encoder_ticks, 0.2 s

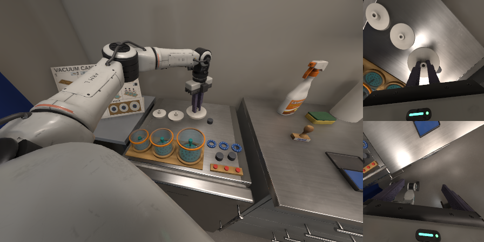R joints -22 132 35 107 -51 84 -138, 400 -300 245, 0 0 -100, -11 -99 0, 128. L joints 101 38 -110 59 -76 84 -84, 594 335 86, 1 0 -100, 97 -23 0, 21. Torso joints 353. Base. Head 40 42. Camera 134 54 479, 57 48 -67, 64 -76 0
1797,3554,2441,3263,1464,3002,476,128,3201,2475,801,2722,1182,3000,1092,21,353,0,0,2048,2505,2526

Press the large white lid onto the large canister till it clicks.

1797,3553,2440,3264,1464,3001,476,128,3275,2518,790,2846,1199,3035,1166,12,354,0,0,2048,2504,2526
